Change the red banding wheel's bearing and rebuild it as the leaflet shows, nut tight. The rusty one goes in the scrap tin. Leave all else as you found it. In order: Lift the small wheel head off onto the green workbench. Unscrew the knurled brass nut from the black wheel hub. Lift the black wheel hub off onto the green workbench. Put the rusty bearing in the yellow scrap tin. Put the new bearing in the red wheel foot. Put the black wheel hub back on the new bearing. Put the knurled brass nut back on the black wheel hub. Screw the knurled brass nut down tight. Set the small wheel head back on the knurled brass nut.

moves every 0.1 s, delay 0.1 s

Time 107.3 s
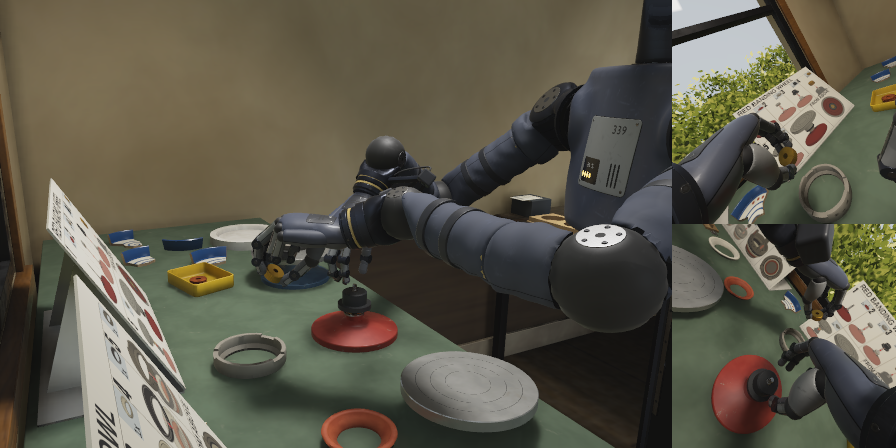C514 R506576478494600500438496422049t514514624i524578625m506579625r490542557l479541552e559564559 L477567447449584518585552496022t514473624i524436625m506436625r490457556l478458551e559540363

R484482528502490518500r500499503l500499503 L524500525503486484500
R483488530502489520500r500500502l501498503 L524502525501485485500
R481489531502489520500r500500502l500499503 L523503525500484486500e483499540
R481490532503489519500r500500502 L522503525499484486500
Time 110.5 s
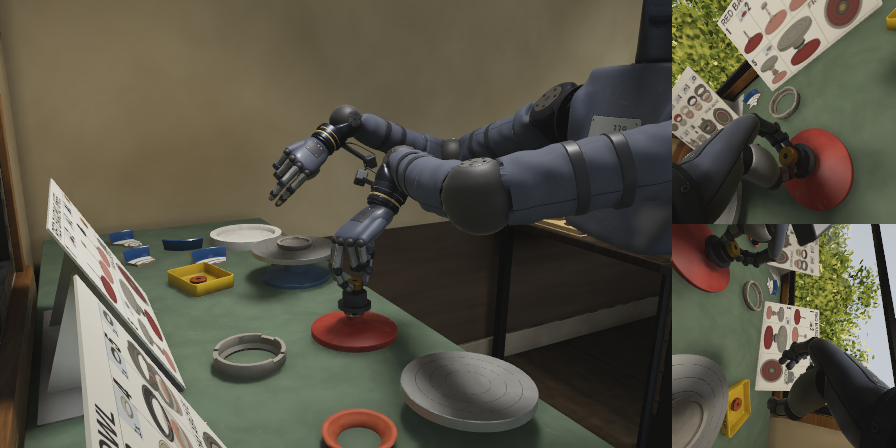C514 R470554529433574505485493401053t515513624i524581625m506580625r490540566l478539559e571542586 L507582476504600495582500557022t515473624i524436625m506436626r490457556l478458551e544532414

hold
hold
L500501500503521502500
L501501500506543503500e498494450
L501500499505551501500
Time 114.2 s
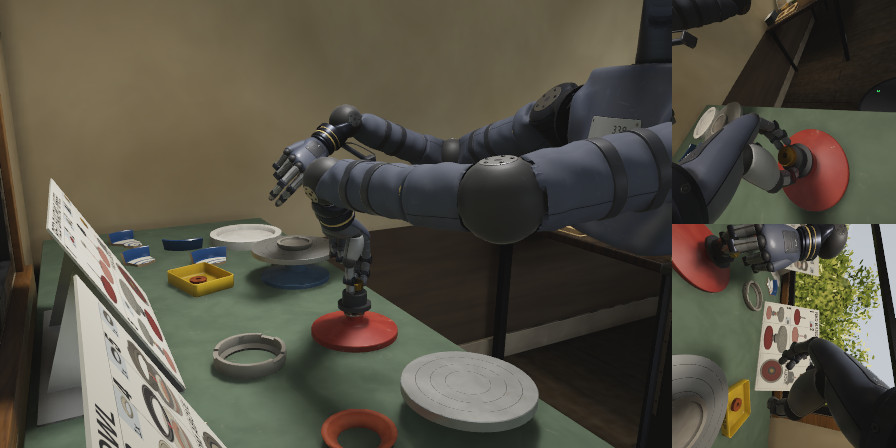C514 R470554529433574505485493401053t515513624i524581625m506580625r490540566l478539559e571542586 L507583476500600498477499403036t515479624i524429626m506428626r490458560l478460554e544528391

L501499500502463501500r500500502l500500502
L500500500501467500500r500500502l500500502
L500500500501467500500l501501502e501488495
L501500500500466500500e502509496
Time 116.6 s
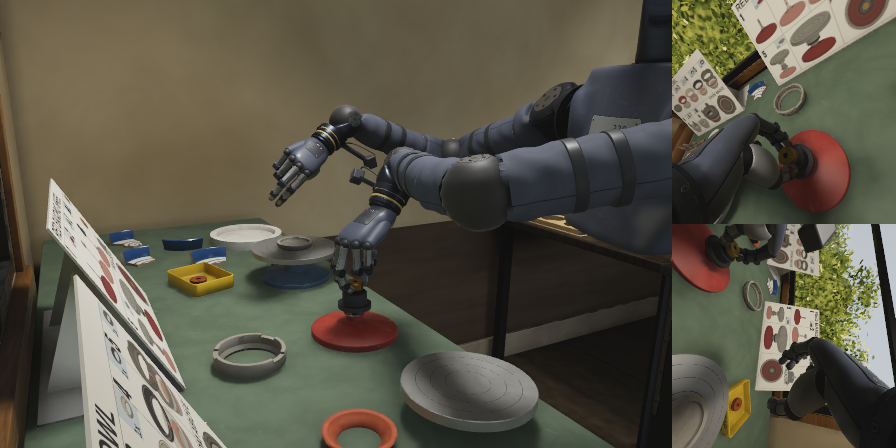C514 R470554529433574505485493401053t515513624i524581625m506580625r490540566l478539559e571542586 L507582476500600500574500567024t515474625i524434626m506434626r490460566l479461559e543531415

L501500500500511500500t501486496i499505498m500505497r500500497l500500498
L500500500500522500500t501482495i499509498m500508497
L500499500500536500500i499509498m500508497r500500497l501500497e497489468
L500499499500548499500m500508497r500500497l501499497
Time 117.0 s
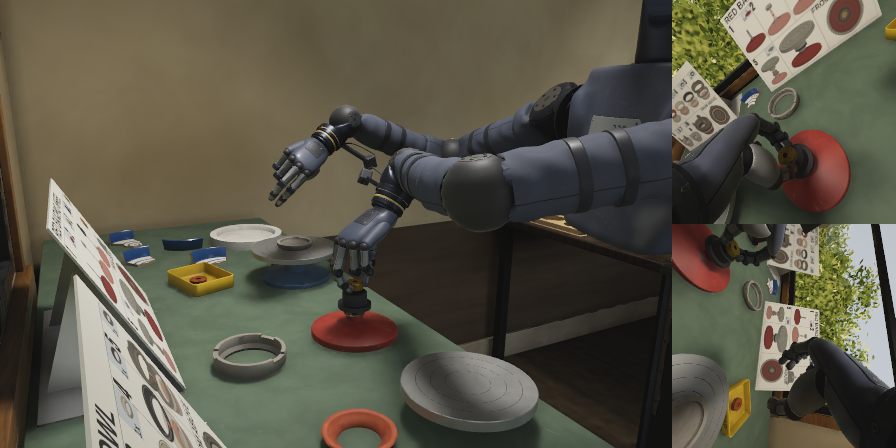C514 R470554530433574505485493401053t515513624i524581625m506580625r490540566l478539559e571542586 L507583476500600500585500553022t516472624i524435625m506434625r490460564l479461558e543530410

L500500499500554499500e502488451
L500500500501555500500r500500497l500500498
L500500500501555500500r500500497l500500498e507489457
L501500500500554499500e506486468
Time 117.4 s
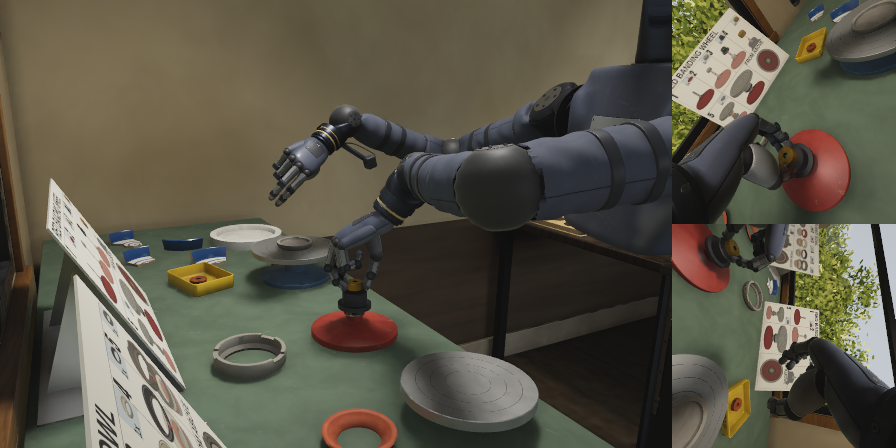C514 R470554529433574505485493401053t515513624i524581625m506580625r490540566l478539559e571542586 L507583476500600499598500480022t515472624i524435625m506435625r490460561l479460555e544525392

L501500500500548499500r500499497l500499498e504483479
L500500500501540499500
L500500500501536499500
L500499500501535500500t502484495i498509497r499499499l500499499
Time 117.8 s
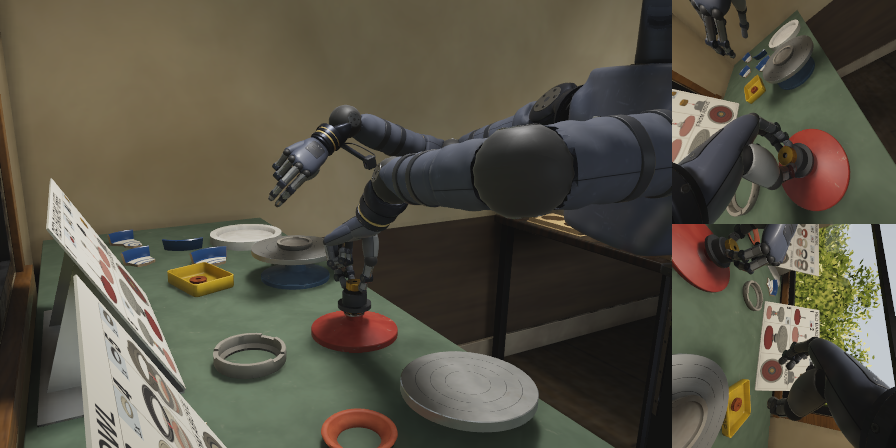C514 R470554529433574505485493401053t515513624i524581625m506580625r490540566l478539559e571542586 L507583476500600499561499421022t515472624i524435625m506435625r490459557l479460553e545519382

L500500500501534500500
L500500500500534500500e499512508
L500499500500537500500r500498499l500499499
L500499500500542500500
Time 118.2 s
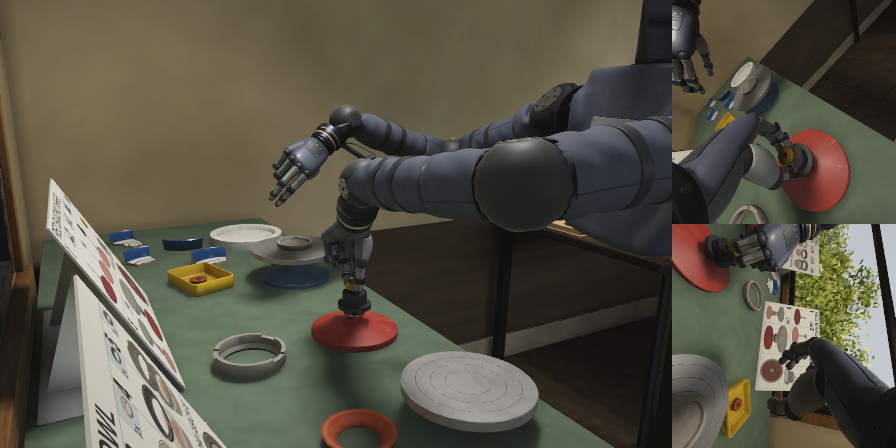C514 R470554529433574505485493401053t515513624i524581625m506580625r490540566l478539559e570542586 L507583476500600499515499401022t516472624i524435625m506435625r490459557l478459552e545523383

L501500500501546500500e494511535
L501500500500550500500
L500499500500553500500
L500500500500553500500
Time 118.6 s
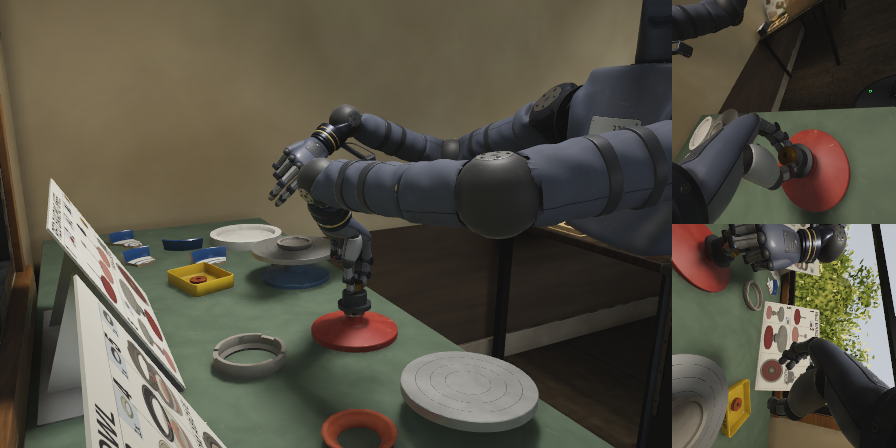C514 R470554529433574505484493401053t515513624i524581625m506580625r490540566l478539559e571542586 L507583476500600500451500413022t516472624i524435625m506435625r490457556l478458551e543528398

L500500500500551500500
L501499500499537501500
L501499500499517501500
hold
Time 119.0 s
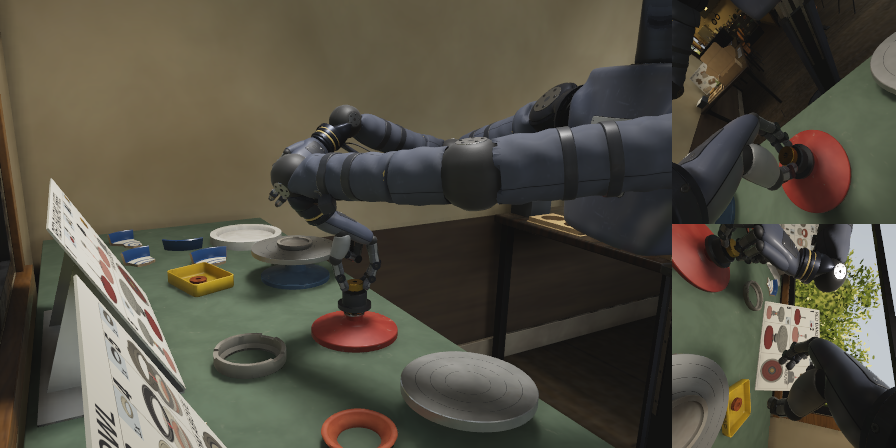C514 R470554530433574505484493401053t515513624i524581625m506580625r490540566l478539559e570542586 L507583476501600501407501464022t517473624i524435625m506436625r490457556l478458551e544526425

hold
Lt499484495i499508498m500506498
L500499499499498501500t500492498i499504499m500503499
L500499499499496501500t501500500i500499500m500499500
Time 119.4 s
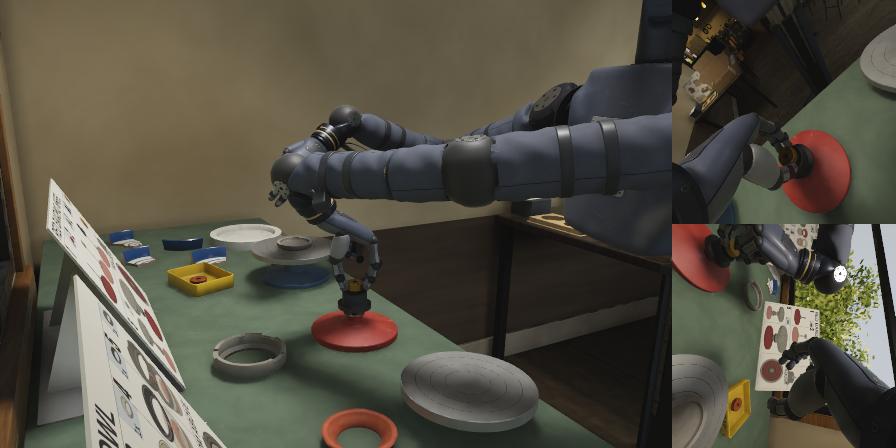C514 R470554529433574505485493401053t515513624i524581625m506580625r490540566l478539559e570542586 L507583476501600501405501468022t517473624i524436625m506436625r490457556l478458551e544526427

L500499499499489500500t501501500i500498500m500498500e497498483
L500499499499481500500t501503500i500497500m500497500
L500500499500467501500t500503500i500496500m500496500
L500501499500454501500t500504500i500495500m500495500r500502502l500501502
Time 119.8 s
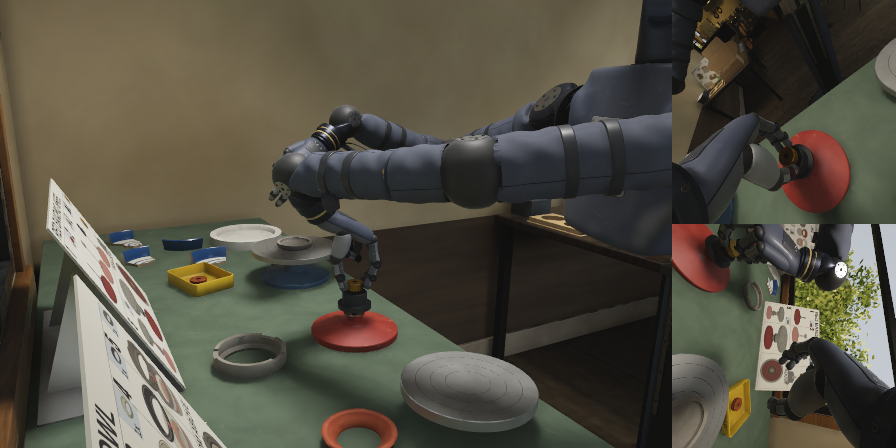C514 R470554530433574505485493401053t515513624i524581625m506580625r490540566l478539559e571542586 L507582476500600499412500453026t517475624i524434625m506434625r490457556l478458551e543525420

L500500498501447500500t499503500m500496500r500501504l500501503e502504433
L500499499501446500500t499501500i500497500m500497500r500502507l501502506
L500499500501451500500l501501503
L500500501501456501500t499500500r500500504l501502504e505481465
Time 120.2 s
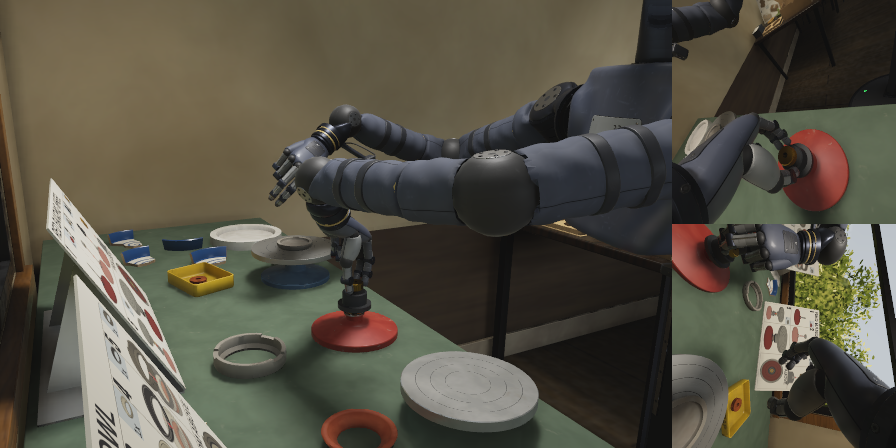C514 R470554529433574505485493401053t515513624i524581625m506580625r490540566l478539559e571542586 L507583476500600499465499406035t516479624i524429625m506429625r490459560l478459554e543527394

L500500500501460501500r500500502l501501503
L500500499501464501500r500500502e501467486
L501500500501466500500r500500502l500500502e500472493
Re500498500 L501499500500467499500r500500502e501490496
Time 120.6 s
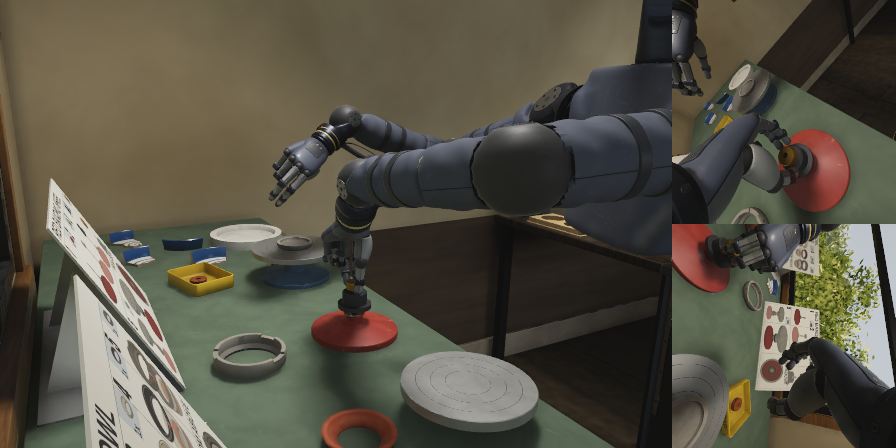C514 R470554529433574505485493401053t515513624i524581625m506580625r490540566l478539559e570542586 L507583476500600499524499403036t515479624i524428625m506428625r490459564l479461558e545517383

Re501498500 L501500500500466499500r500501501e501513497
L500501500500464500500e502531499
L499500500500460501500e501536508
L499499500500454501500
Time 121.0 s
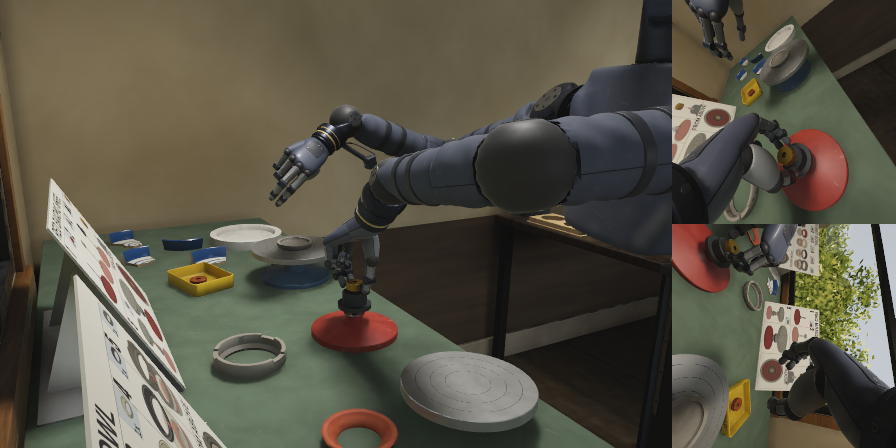C514 R470554529433574505485493401053t515513624i524581625m506580625r490540566l478539559e571542586 L508583476501600500568499427036t515479624i524428625m506428625r490460566l479461559e546520382

L500499501500448501500
L500500501499446500500
L500500501499446500500e494509548
L500500500499446500500
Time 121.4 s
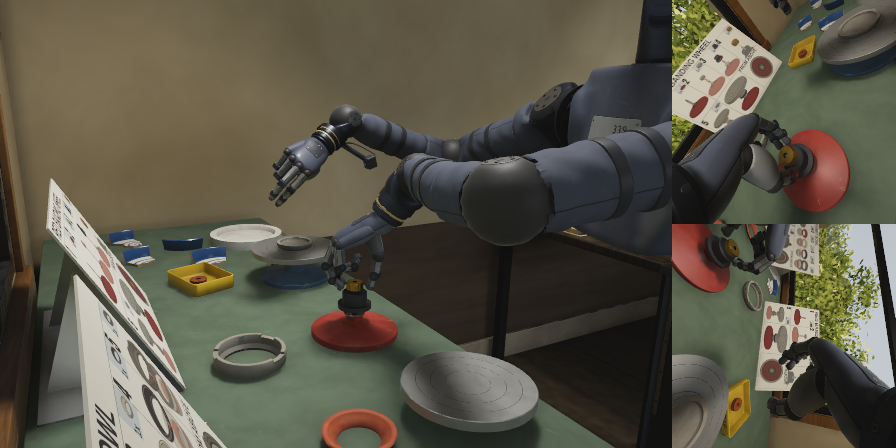C514 R470554529433574505485493401053t515513624i524581625m506580625r490540566l478539559e571542586 L507582476500600501600500491036t515479624i524428625m506428625r490460566l479461559e544529393

L500500500499446500500e500508552
L501501500499446499500e502500550
L502500500499452499500e501488544
L502499500498472500500
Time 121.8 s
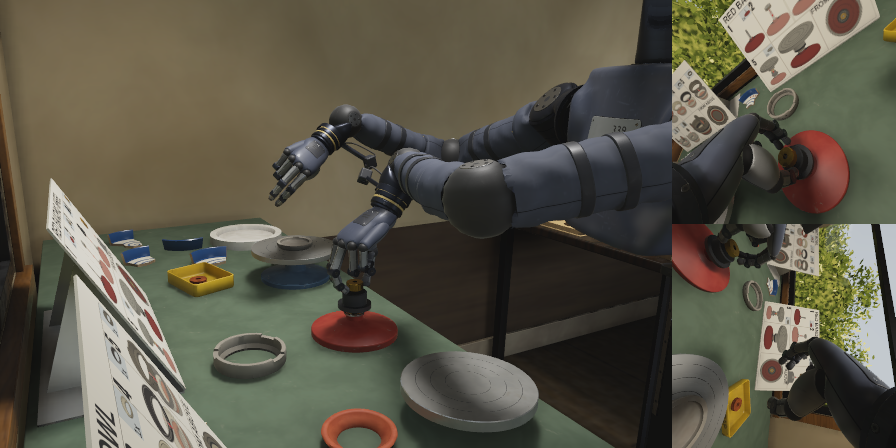C514 R470554529433574505484493401053t515513624i524581625m506580625r490540566l478539559e570542586 L507583476500600501576499565036t515479624i524428625m506428625r490460566l479461559e543531414

L501499499499491500500
hold
L500500499
Lt500495500i500505500m500504500
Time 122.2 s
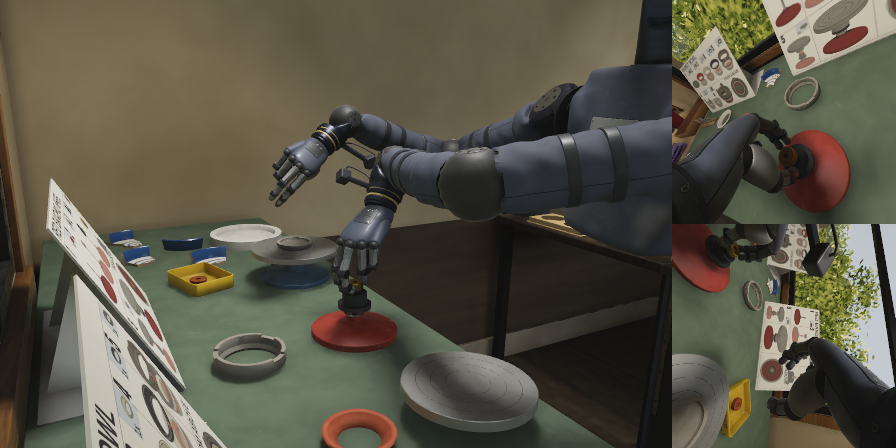C514 R470554529433574505485493401053t515513624i524581625m506580625r490540566l478539559e570542586 L507582476500600500557500582036t515479624i524428625m506428625r490460566l479461559e544529420

hold
Lm500504500
L500500500500501500500t500496500i500505500m500504500
Lt500496500i500505500m500504500
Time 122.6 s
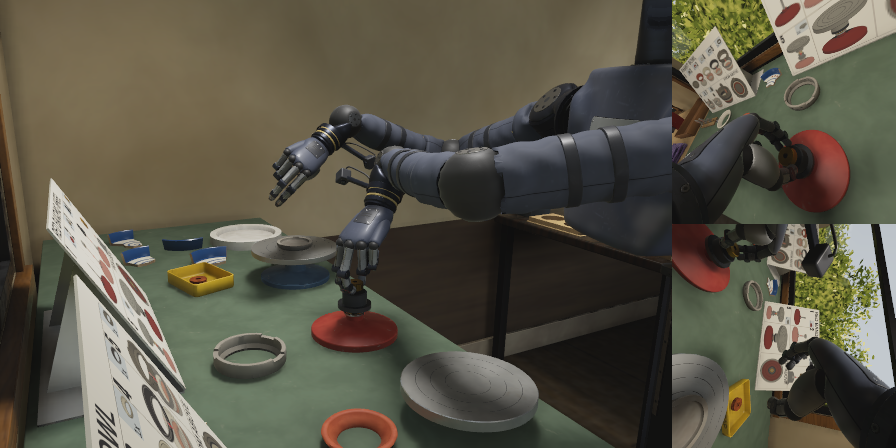C514 R470554530433574505485493401053t515513624i524581625m506580625r490540566l478539559e570542586 L507583476500600500558500582027t515474624i524432625m506432625r490460566l479461559e544529420

L500500499500502500500t500501500m500504500
L501500500500506500500t500498500i499501500m500501500
L501500500500516500500t500491498i499503499m500503499r500500499l500500499
L500500500500528500500t501483496i499506498m500505498r500500497l501500497
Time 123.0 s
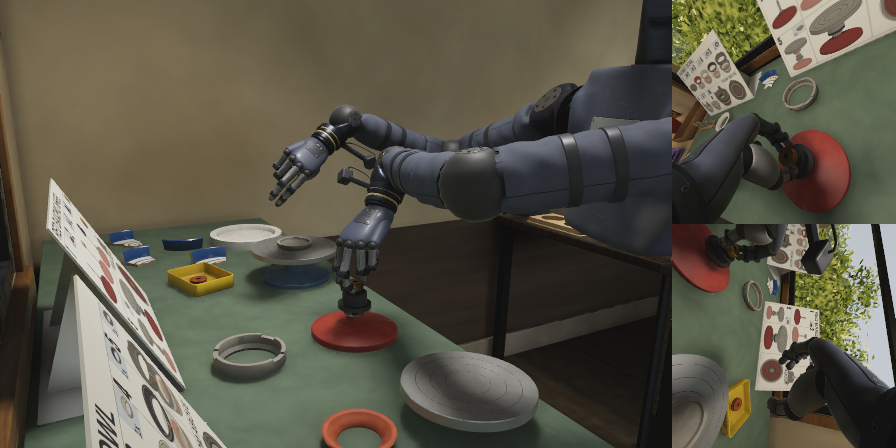C514 R470554529433574505485493401053t515513624i524581625m506580625r490540566l478539559e570542586 L507583476500600500561500579025t516475625i524435626m506434625r490460566l479461559e543529419

L500500500500540499500t501482495i499509497m500507497
L500500500500549499500t501482495i499510497m500508497r500500497
L500500499501553500500r500500497l501499497e502498450
L500500499501554500500
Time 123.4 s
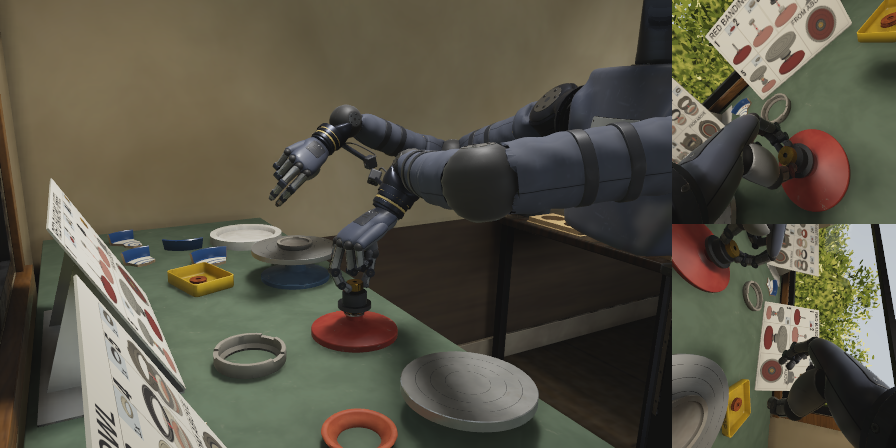C514 R470554529433574505485493401053t515513624i524581625m506580625r490540566l478539559e570542586 L507583476501600499594500534022t515472624i524435625m506435625r490460563l479461557e542526405

L500500500500554500500r500500497
R500500500 L500500500500553500500r500500497l500500498e506490463
L500500500501549499500
L501500500501545499500r500499498l500500498
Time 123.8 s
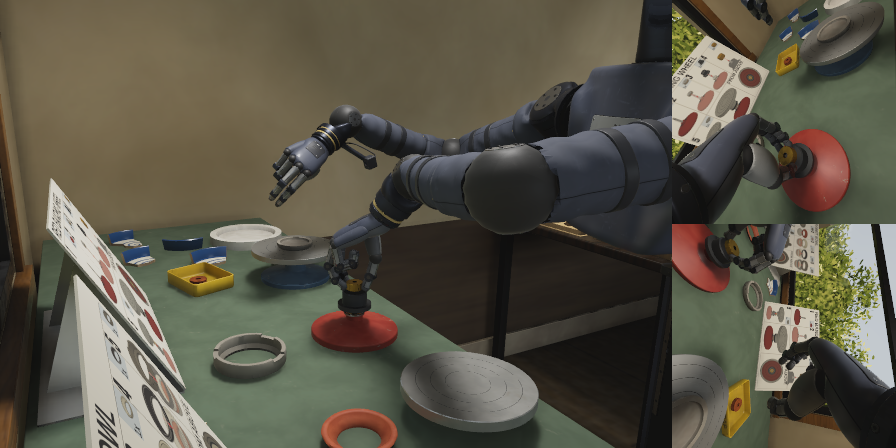C514 R470554529433574505485493401053t515513624i524581625m506580625r490540566l478539559e571542586 L507583476500600499590499456022t515472624i524435625m506435625r490460560l479460554e544524387

L500500500501541499500
L500500500501537500500
L500499500501535500500r499499499l500499499
L500500500501536500500
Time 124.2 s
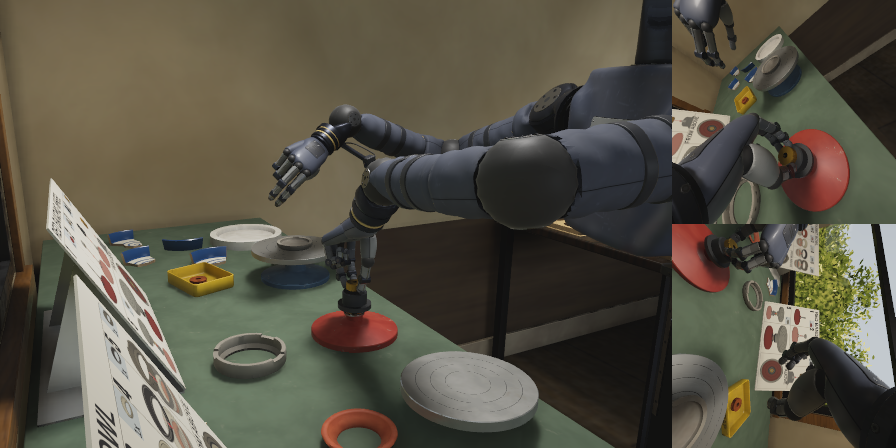C514 R470554529433574505485493401053t515513624i524581625m506580625r490540566l478539559e570542586 L507583476500600499548499412022t515472624i524436625m506435625r490459558l479460552e546522381

L500500500500538500500e498512513
L500500500500539500500r500499499l500499499
L500500500500544500500e494510531
L500500500500550500500
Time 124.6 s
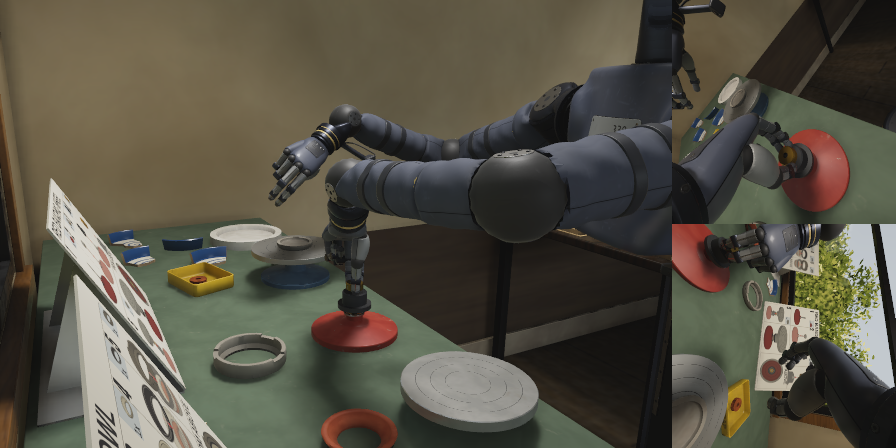C514 R470554529433574505485493401053t515513624i524581625m506580625r490540566l478539559e570542586 L507583476500600499495499400022t516472624i524435625m506435625r490459557l478459551e545527386

L500500500500554500500
L501500500500554500500
L501500500500552500500
L500500500499550500500
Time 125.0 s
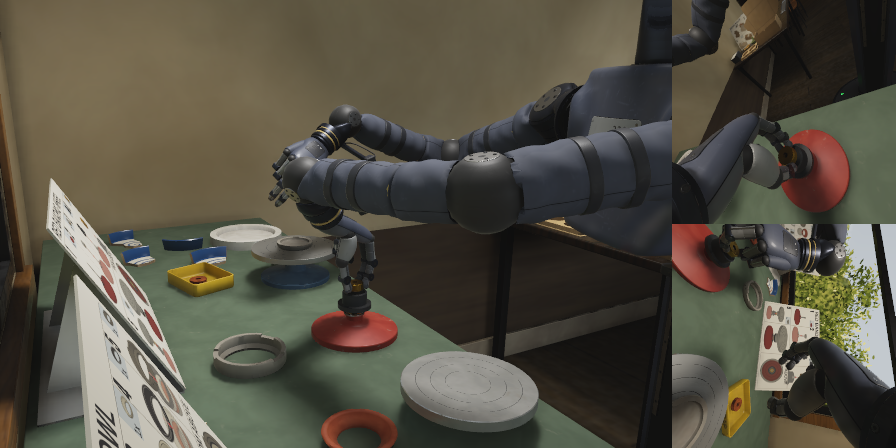C514 R470554529433574505484493401053t515513624i524581625m506580625r490540566l478539559e570542586 L507583476500600500427500431022t515472624i524435625m506435625r490458556l478458551e543529408

L501499500499537500500
L501499500499517501500
L501499500499505501500
hold
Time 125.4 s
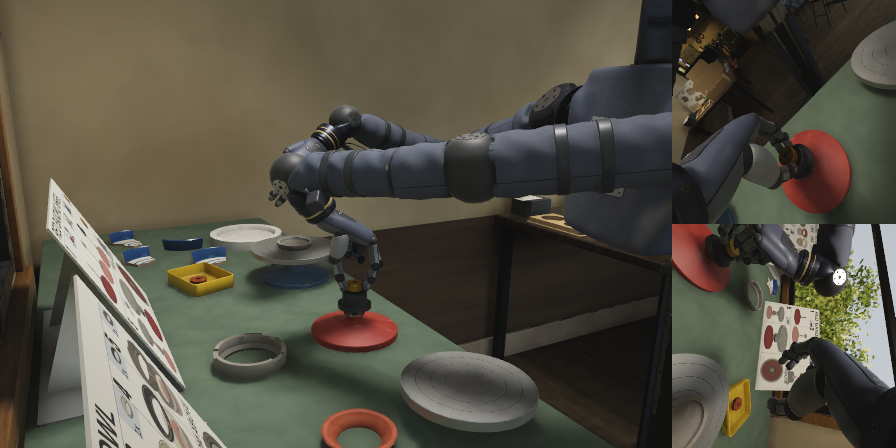C514 R470554530433574505485493401053t515513624i524581625m506580625r490540566l478539559e570542586 L507583476501600501403501476022t516473625i524436625m506436625r490458556l478458551e546525432

hold
L500499500499498501500t500491498i499504499m500503499
L500499500499496501500t501500500i500499500m500501500
L500499499499490501500t500502500i500498500m500498500e495498480
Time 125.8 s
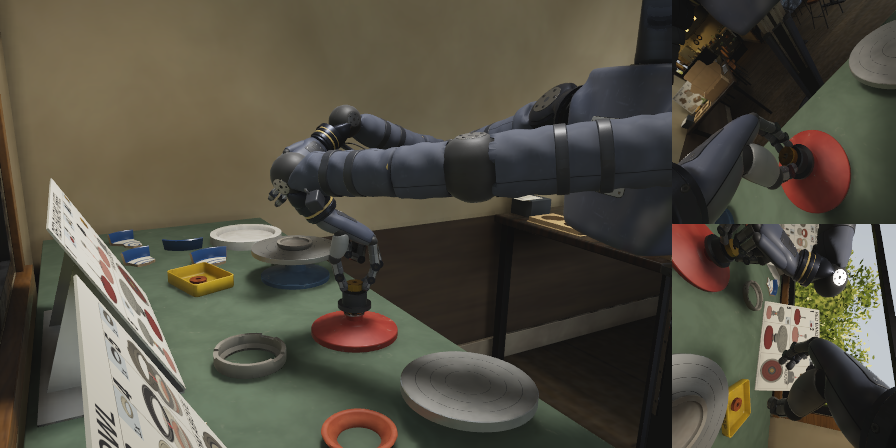C514 R470554529433574505485493401053t515513624i524581625m506580625r490540566l478539559e570542586 L507583476501600500403501476022t516473625i524436625m506435625r490458556l478458551e546525432

L500500499500481501500t500502500i500497500m500497500
L500501499500467500500t500503500i500496500m500496500
L500501499500454500500t500505500i500494500m500494500r500501502l500501501
L499500498500447500500r500503503l501503503e499507430
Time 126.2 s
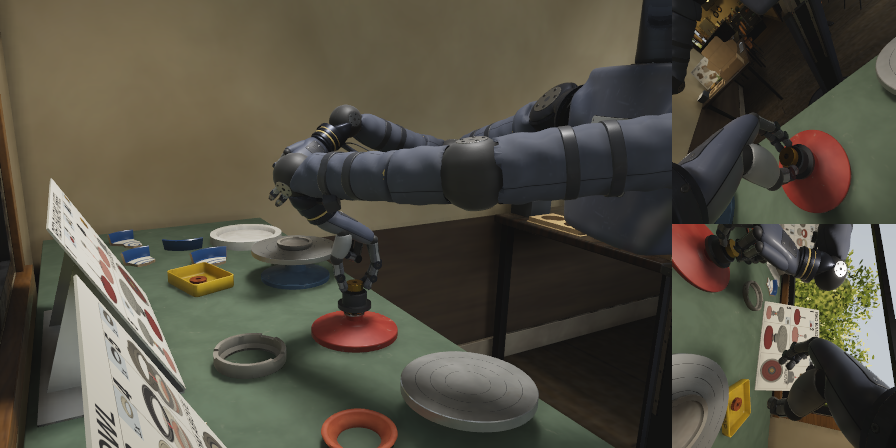C514 R470554530433574505485493401053t515513624i524581625m506580625r490540566l478539559e570542586 L507583477500600500413500450029t516476625i524433625m506433625r490458556l478458551e543526418

L500499498501445500500t500502499r500501506l501502505
L501499499501448500500i499499500
L501499500501452501500t499499500r500500504l500500502e506484456
L500500500500456501500r500500502l500500503
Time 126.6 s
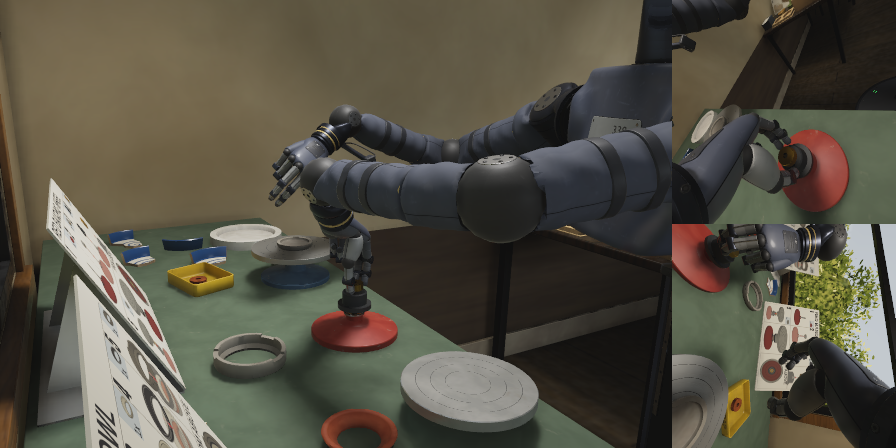C514 R470554529433574505485493401053t515513624i524581625m506580625r490540566l478539559e570542586 L507583476501600499473499404036t516479624i524428625m506428625r490460561l479461555e544528391

L500500500501461501500r500500502e502472481
L500500500501465500500r500500502l500500503
Re500499500 L500499500501467500500r500500502e501484495
L501500500500466500500r500500502e502504495
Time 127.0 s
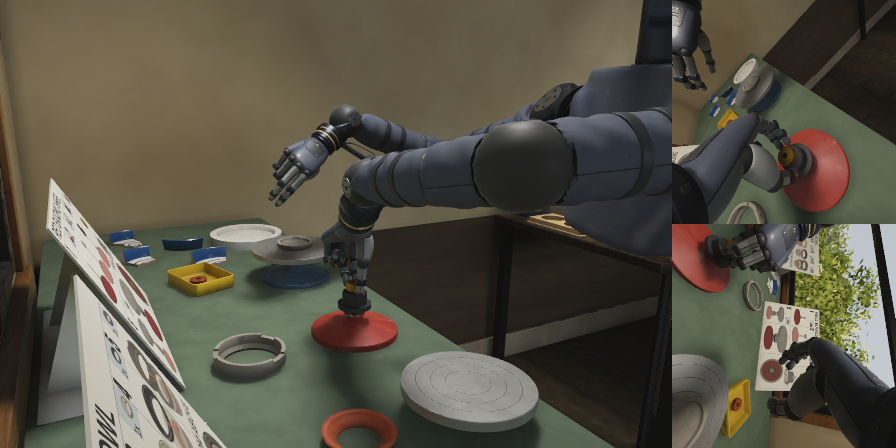C514 R470554529433574505485493401053t515513624i524581625m506580625r490540566l478539559e570542586 L507583476500600499532499405036t515479625i523428625m506428625r490460564l478461558e545517382

L501500500500465500500e502524499
L500500500500463500500e501528505
L499499500500458501500
L499499501500452501500
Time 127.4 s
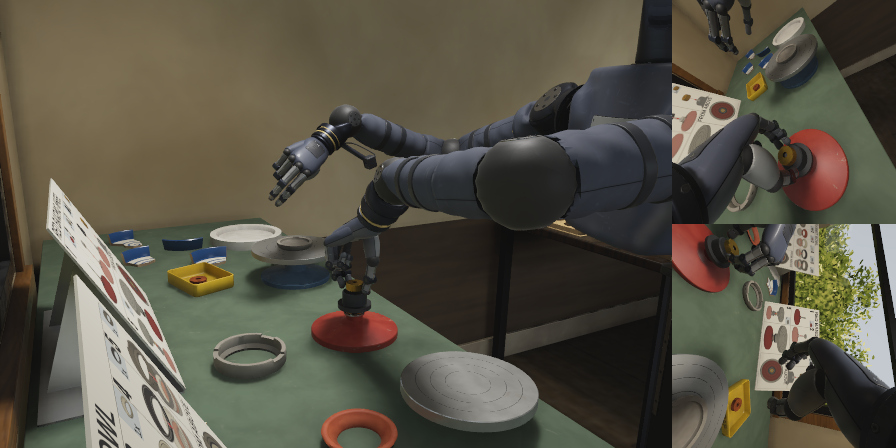C514 R470554529433574505485493401053t515513624i524581625m506580625r490540566l478539559e570542586 L508583476501600500574499433036t515479625i523428625m506428625r490460566l478461559e546523382

L499499501500448500500e493509536
L500501501499446500500
L500500500499445500500e495508550
L501500500499447500500
